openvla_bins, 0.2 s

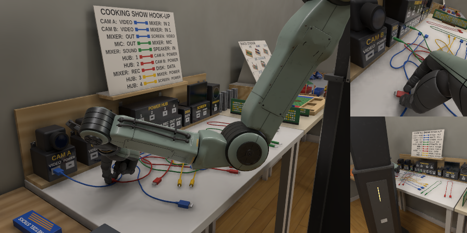R -186 179 860, -28 85 44, 55 -24 80, 0, tips 20 41 149, 22 69 151, 8 52 83, -13 50 73. Base. Camera 426, -1 -96 -27

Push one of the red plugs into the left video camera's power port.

128 128 129 128 128 128 0 128 128 128 128 128 128 128 128 129 128 128 129 128 128 128
